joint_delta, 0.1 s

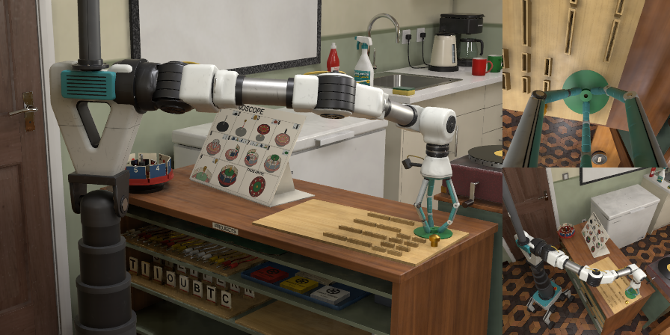R joints 65 91 -82 66 99 -72 18, 314 -836 843, 0 0 -100, 71 -70 0, 24, tips 0 -18 200, 15 9 200, -17 10 199. Torso joints 361. Base. Camera -1814 -867 1543, 94 24 -25, 24 -97 0

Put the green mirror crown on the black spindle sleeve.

R500500500500500500500482t500512496i488493496m514492496 B500500500
